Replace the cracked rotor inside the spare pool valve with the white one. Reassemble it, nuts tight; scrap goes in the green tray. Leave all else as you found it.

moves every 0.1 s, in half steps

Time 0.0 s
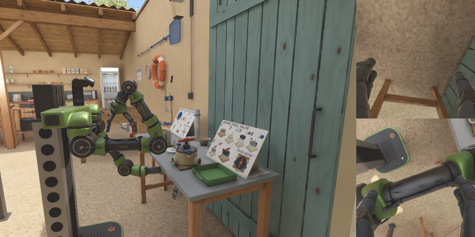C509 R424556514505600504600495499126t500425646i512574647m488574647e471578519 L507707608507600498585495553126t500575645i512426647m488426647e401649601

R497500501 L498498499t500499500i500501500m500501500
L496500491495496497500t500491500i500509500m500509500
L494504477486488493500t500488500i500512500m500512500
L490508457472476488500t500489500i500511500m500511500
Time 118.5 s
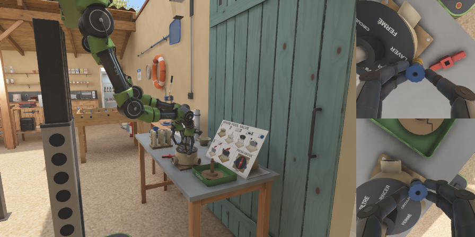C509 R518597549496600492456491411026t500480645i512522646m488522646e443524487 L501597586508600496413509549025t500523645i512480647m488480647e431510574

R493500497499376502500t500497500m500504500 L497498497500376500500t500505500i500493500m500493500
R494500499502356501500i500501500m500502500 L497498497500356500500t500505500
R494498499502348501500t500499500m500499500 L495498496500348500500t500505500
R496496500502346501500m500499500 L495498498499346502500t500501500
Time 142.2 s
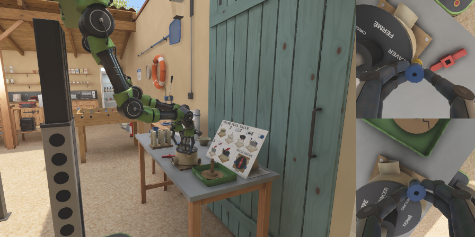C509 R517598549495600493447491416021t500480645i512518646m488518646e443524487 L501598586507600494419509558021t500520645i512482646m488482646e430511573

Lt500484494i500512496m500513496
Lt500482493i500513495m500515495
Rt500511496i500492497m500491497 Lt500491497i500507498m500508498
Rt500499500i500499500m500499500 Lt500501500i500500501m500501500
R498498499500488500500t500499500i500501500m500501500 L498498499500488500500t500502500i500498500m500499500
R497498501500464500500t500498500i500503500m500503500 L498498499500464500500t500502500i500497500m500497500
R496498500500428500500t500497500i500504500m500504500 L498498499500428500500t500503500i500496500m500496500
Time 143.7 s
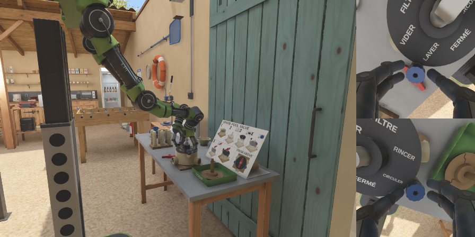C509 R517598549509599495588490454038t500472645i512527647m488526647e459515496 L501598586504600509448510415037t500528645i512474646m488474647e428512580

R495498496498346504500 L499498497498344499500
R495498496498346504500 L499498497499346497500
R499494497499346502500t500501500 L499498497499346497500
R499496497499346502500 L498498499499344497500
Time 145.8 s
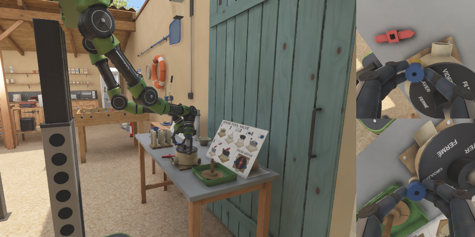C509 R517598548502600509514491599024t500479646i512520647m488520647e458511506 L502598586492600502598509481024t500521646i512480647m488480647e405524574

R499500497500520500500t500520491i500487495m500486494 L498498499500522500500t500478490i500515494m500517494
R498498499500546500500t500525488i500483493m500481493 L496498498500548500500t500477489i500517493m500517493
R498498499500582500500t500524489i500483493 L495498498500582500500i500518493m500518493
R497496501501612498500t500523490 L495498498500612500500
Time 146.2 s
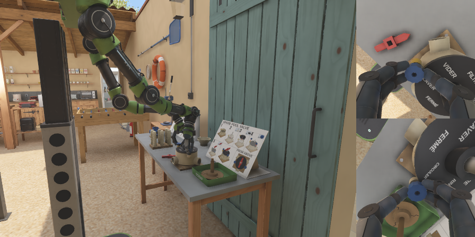C509 R517598548504600508542491590021t500481645i512518646m488519646e460510506 L502598586492600505588509453021t500519644i512481646m488481646e406524575

R497496501501630498500 L495498498500630500500t500478491i500517494
R497496501500638500500m500482493 L495496498498638499500
R499496502500640500500 L495496498497640501500
R499496502499642502500 L494498499497642501500
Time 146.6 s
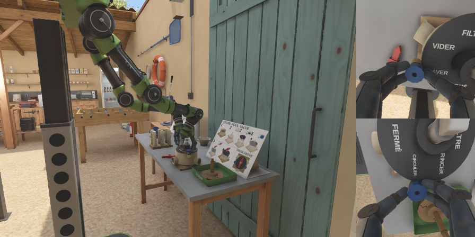C509 R517598548509600502593491534020t500481645i512518646m488519646e464509505 L501598585498600509529510405021t500520645i512482646m488482646e414520578

R499498502502642501500 L494498499497642501500
R500498500502638501500 L494496499497638501500
R500496500502620501500 L494496499499620502500
R500496500502594501500 L496496500499594502500
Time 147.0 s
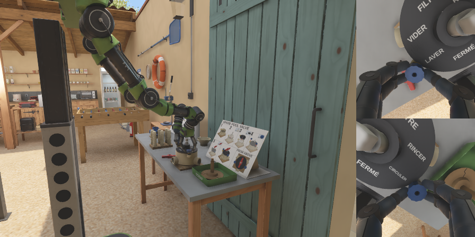C509 R517598549508600496592491462020t500481645i512518646m488519646e461513498 L501598585505600508456509411021t500520645i512482646m488482646e424514580

R498496499502560501500 L496496500499558502500
hold
hold
hold
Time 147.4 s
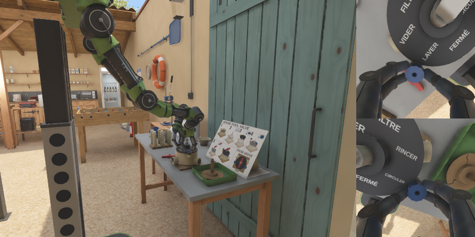C509 R517598549507600495583492445020t500481645i512518646m488519646e458515496 L501598585505600506441508420021t500520645i512482646m488482646e428511580

L496496500502502501500
hold
R499498497
L498496499500500500500
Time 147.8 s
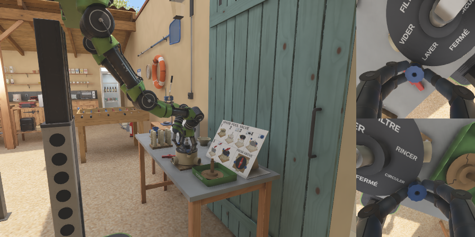C509 R517598549507600495583492445020t500481645i512518646m488519646e458516496 L501598585505600507440509420021t500520645i512482646m488482646e428511580

hold
hold
hold
R499496497500518500500 L497496501500518500500
R499496497498538499500 L496496500500538500500
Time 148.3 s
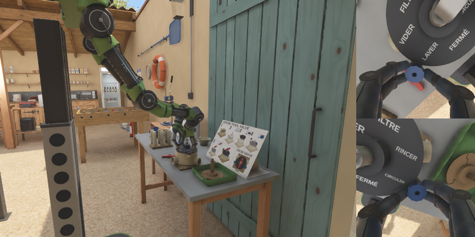C509 R517598549507600495583492445020t500481645i512518646m488519646e458516496 L501598585505600507440508420021t500520645i512482646m488482646e429511580

R501498498498568499500 L496496500500566500500
R501498498499588497500 L495496502500588500500
R501498498501604498500 L497498503500602500500
R501498498501610498500 L497498503500608500500
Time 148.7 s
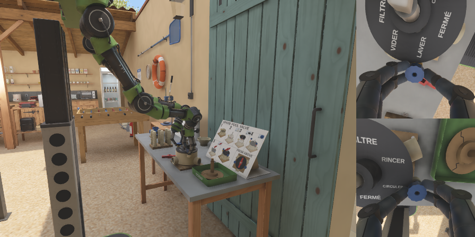C509 R517598549504600491550491414021t500481645i512518646m488519646e453519492 L501598585508600503411509455021t500520645i512482646m488482646e432508579

R501498498501612498500 L497496503502612501500
R501498498501608498500 L497496503502610501500
R499498497501594498500 L497496501502594501500
R499498497501574498500 L497498501502574501500
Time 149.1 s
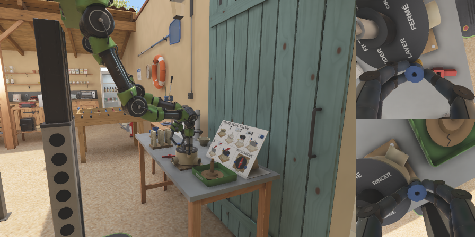C509 R517598549498600491492491401021t500481645i512518646m488519647e447522489 L501598586508600498401509514021t500520645i512481646m488482646e433508576

R499498497501548498500 L497498501500546500500
L496498498500524500500
L497498497i500519492m500515494
Rt500522491i500483493m500480492
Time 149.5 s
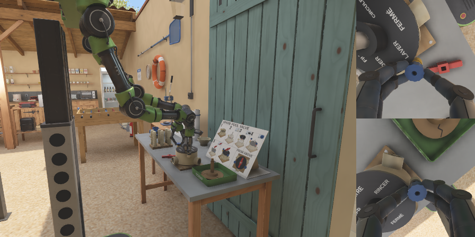C509 R518598549497600492473491404021t500481645i512518646m488520647e445523488 L501598586508600497406508533020t500519644i512480647m488483646e433508575

hold
hold
Rt500512496i500491497m500490497 L497498497501502498500t500489496i500510496m500508497
Rt500501500i500500501m500500501 Lt500499500i500500501m500501500
Rt500499500i500502500m500501500 Lt500501500i500499500m500498500
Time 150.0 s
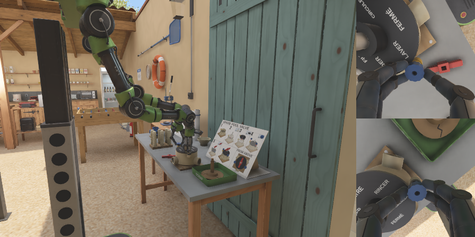C509 R518598549497600492473491404024t500479646i512519647m488521647e445523488 L501598586508600497406509534023t500520645i512479647m488482646e432509575

R496498498t500498500i500503500m500502500 Lt500502500i500498500m500497500
Rt500497499i500504499m500503499 L497498497t500503500i500497500m500497500
R496496498501500498500t500493500i500508500m500508500 L497496497501498498500t500508500i500493500m500491500
R496484498506496485500t500488500i500511500m500510500 L496486498503492488500t500519500i500485500m500483500
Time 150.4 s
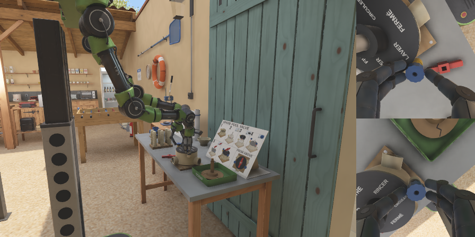C509 R517598549498600492472492404034t500474645i512525646m488526647e444524487 L501598586509600497406509533035t500526645i512474647m488475646e432509574

R493470495512490468500t500490500 L495476498507482475500t500516500i500485500m500483500
R488450484516478448500t500495500i500505500 L488462497511466459500m500489500
R481436463516464433500 L481452498513450451500
R474430430509446425500 L468458508502430460500
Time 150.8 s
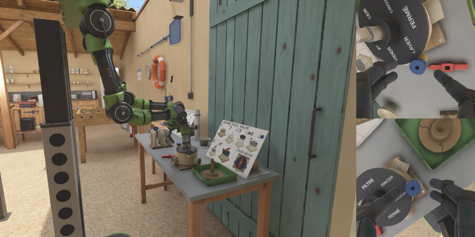C509 R516590546527596502486506401048t500467645i512532646m488532647e431528478 L500592586530595507405529515061t500540645i512461647m488462646e417519573

R471430398501432424500 L460474517485414474500m500499500
R470434378496426430500 L455488528471402487500
R475436371496426439500 L455496533464398493500
R477438372500430454500 L454498535462396497500
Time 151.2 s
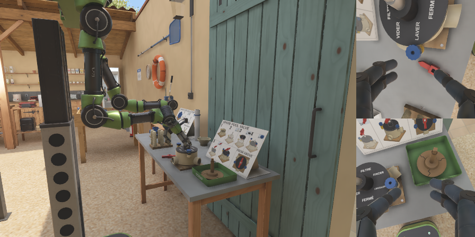C509 R513580529555582516524503403048t500467645i512532646m488532647e409529464 L494590590534594511413535466062t500540645i512461647m488461646e406524575

R477440379505436467500 L452498534462396497500
R479448397507448479500 L451498533460396496500
R482460420506460485500 L449500532460396496500
R489474449503476493500 L450500530461398494500
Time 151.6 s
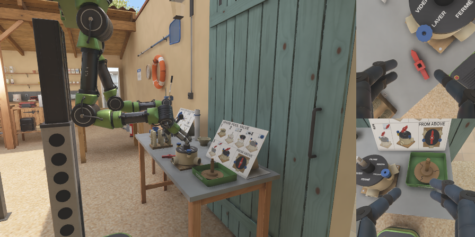C509 R509571510558571538555500416048t500467645i512532646m488532647e400528466 L485590596529595509457521412062t500540645i512461647m488461646e397526577

L452506529463402495500
L458526525468416493500
L467548521474436491500
L477578514480462485500
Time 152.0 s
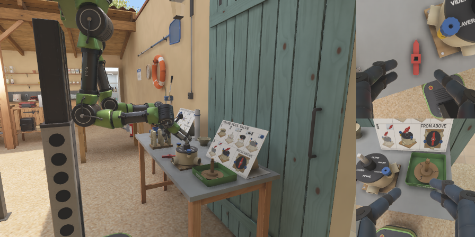C509 R509570508558571540558500418048t500467645i512532646m488532647e401528467 L479595600530595505502504400062t500540645i512461647m488461646e387528576

L483596508488482482500
L489594504495494482500
L493578501499500487500
L496548500
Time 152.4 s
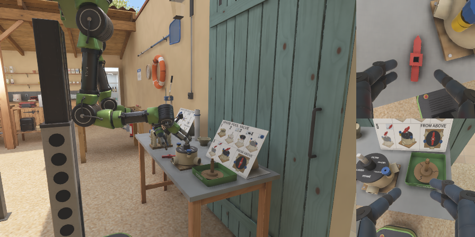C509 R509570508557571540557500418048t500467645i512532646m488532647e401528467 L478610601538593502506500400062t500540645i512461647m488461646e385529576

L496522498500502496500
L498506499
hold
hold
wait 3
